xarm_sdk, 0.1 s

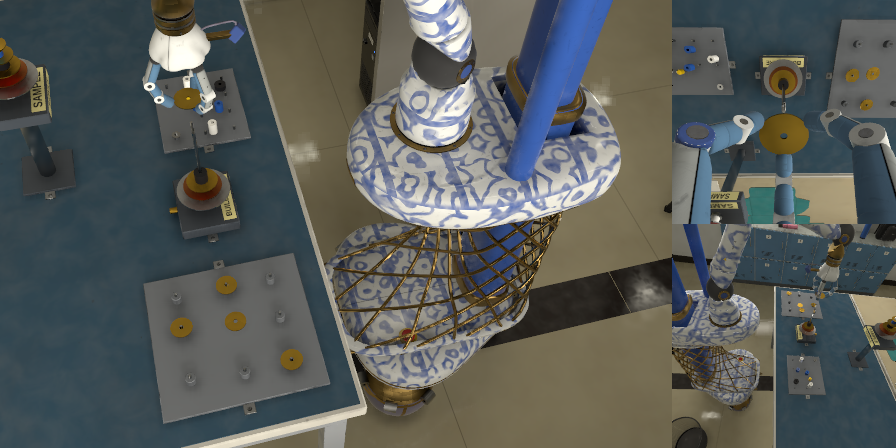R 508 16 1107, 0 1 -100, 48 88 1, 45, tips 0 -30 146, 26 15 146, -27 15 146. Base. Camera 525 939 2028, -17 -55 -82, -97 25 3
arm.set_servo_cartesian([508.3, 15.6, 1106.6, 179.7, 0.0, 151.0])
arm.set_gripper_position(266)
arm.move_thumb(0.0, -30.1, 146.3)
arm.move_index(26.1, 14.7, 146.4)
arm.move_middle(-26.7, 15.2, 146.4)
base.move(0.0, 0.0, 0.0)

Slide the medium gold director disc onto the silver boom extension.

arm.set_servo_cartesian([508.4, 15.7, 1099.4, 179.7, 0.0, 151.1])
arm.set_gripper_position(176)
arm.move_thumb(0.0, -26.8, 145.2)
arm.move_index(22.3, 12.5, 145.2)
arm.move_middle(-22.2, 12.7, 145.1)
base.move(-0.1, 0.0, 0.0)
